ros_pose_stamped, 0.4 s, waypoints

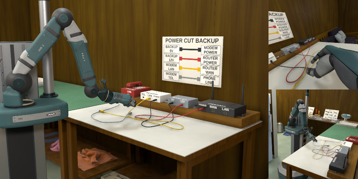R 161 530 98, -36 73 -59, 86 50 8, 12, tips 15 28 124, 15 66 126, 6 43 74. Base. Camera 1455 -328 453, -81 55 -17, 56 83 -1
pose: {position: {x: 0.1606, y: 0.5304, z: 0.0978}, orientation: {x: -0.428, y: -0.781, z: -0.259, w: 0.374}}
gripper: {position: 0.0116}
thumb: {thumb_x: 0.0147, thumb_y: 0.0279, thumb_z: 0.1245}
index: {index_x: 0.0150, index_y: 0.0659, index_z: 0.1257}
middle: {middle_x: 0.0058, middle_y: 0.0432, middle_z: 0.0742}
base: {forward: 0.0000, left: 0.0000, turn_left: 0.000}

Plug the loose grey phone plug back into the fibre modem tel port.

pose: {position: {x: 0.0438, y: 0.6283, z: 0.0693}, orientation: {x: -0.340, y: -0.823, z: -0.216, w: 0.400}}
gripper: {position: 0.0115}
thumb: {thumb_x: 0.0146, thumb_y: 0.0280, thumb_z: 0.1244}
index: {index_x: 0.0148, index_y: 0.0656, index_z: 0.1256}
middle: {middle_x: 0.0057, middle_y: 0.0433, middle_z: 0.0745}
